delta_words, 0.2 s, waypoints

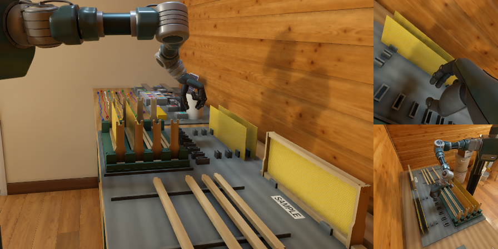R 33 286 1379, 3 100 0, 97 -3 26, 26, tips 15 26 124, 24 67 125, 7 68 126, -10 40 66, -22 40 59. Base. Camera 1323, 1 25 97, 100 -3 0

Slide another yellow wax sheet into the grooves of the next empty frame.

R right 94 down 5 away 27 tipaway 1 ccw 1 tipright 4 open 1t500500500i500500500m500500500r500499500l501500499 B500500500
